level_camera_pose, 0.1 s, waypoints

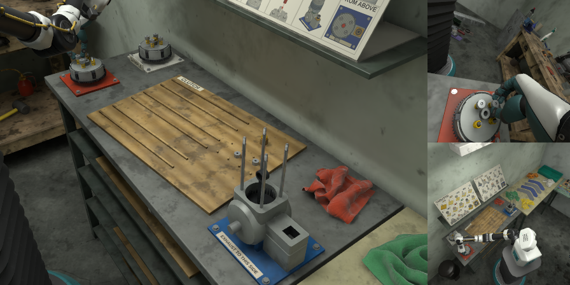R -459 658 1337, 0 100 0, -99 0 -13, 13, tips 15 31 125, 24 59 126, 6 60 125, -10 40 66, -22 39 59. Base. Camera 759, 0 61 79, 100 0 0
R385665584500600500401500487013t500500500i500500500m500500500r500500500l500500500 B500500500

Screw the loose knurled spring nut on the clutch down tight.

R385665584500600500402500521000t501507497i500496498m500498499r500500499l501500499
